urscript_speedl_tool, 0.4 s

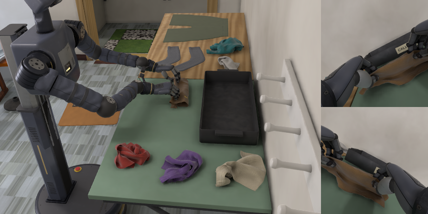R 20 975 1578, 57 80 21, 82 -57 -6, 0, tips 15 50 120, 20 60 126, 3 56 125, -12 52 122, -28 55 109. L 30 973 1724, 54 80 -27, -82 57 6, 0, tips 17 -44 123, 24 -58 126, 3 -57 125, -12 -52 119, -27 -53 109. Base. Camera 1019, -3 55 83, 100 6 0

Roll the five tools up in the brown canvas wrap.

speedl(in_tool([0.001, -0.025, 0.004, 0.00, 0.00, 0.00]), a=5) # right
rq_move(255) # right
set_thumb([0.000, 0.000, 0.000]) # right
set_index([0.000, 0.000, 0.000]) # right
set_middle([0.000, 0.000, 0.000]) # right
set_ring([0.000, 0.000, 0.000]) # right
set_little([0.000, 0.000, 0.000]) # right
speedl(in_tool([-0.002, 0.028, 0.006, 0.01, 0.01, -0.01]), a=5) # left
rq_move(255) # left
set_thumb([0.000, 0.000, 0.000]) # left
set_index([0.000, 0.000, 0.000]) # left
set_middle([0.000, 0.000, 0.000]) # left
set_ring([0.000, 0.000, 0.000]) # left
set_little([0.000, 0.000, 0.000]) # left
set_base([0.000, 0.000, 0.000])
